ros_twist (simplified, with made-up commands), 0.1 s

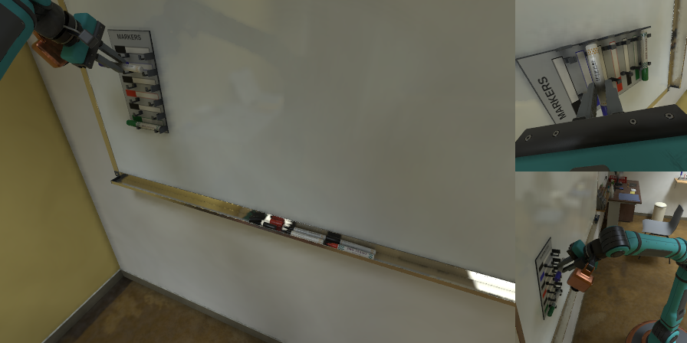R 497 496 1326, 76 22 -62, -58 -21 -79, 15. Camera 221 -278 1432, 63 59 -52, 69 -73 1

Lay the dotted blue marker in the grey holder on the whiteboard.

twist: {linear: {x: 0.074, y: 0.030, z: -0.012}, angular: {x: -0.12, y: -0.03, z: -0.18}}
gripper: {position: 0.000}
